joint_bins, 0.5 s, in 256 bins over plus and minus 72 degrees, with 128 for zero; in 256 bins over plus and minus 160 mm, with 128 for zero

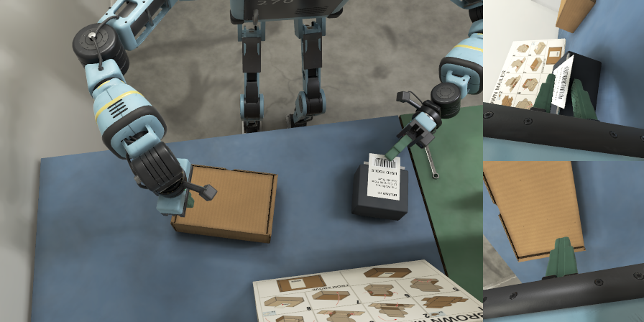R joints 120 41 -86 71 96 -90 -49, 623 -291 151, 2 14 -99, 98 -18 0, 0. L joints 43 61 -37 115 125 -12 -152, 516 200 80, 62 -77 -16, -20 4 -98, 26. Torso joints 387. Base. Camera 934 -165 1098, -39 0 -92, 6 100 -3

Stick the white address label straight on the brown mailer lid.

128 128 128 128 128 128 128 0 128 128 128 127 128 127 128 1 128 128 128 128
